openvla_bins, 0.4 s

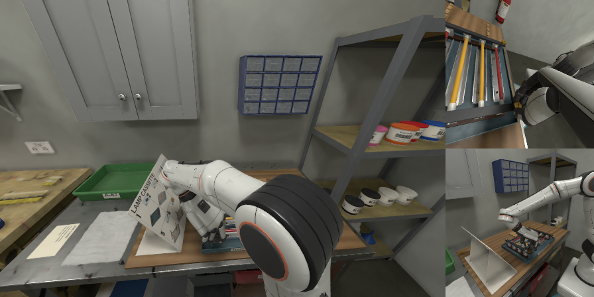R -43 339 594, 0 88 47, 85 24 -46, 12, tips 16 50 175, 34 80 177, 9 86 178, -14 59 80, -31 59 73. Base. Head -5 28. Camera 680, 0 -89 -46

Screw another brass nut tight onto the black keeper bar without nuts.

128 128 128 128 136 132 0 119 107 139 130 138 132 128 139 134 127 129 128 128 128 128 128 128 128 128 128
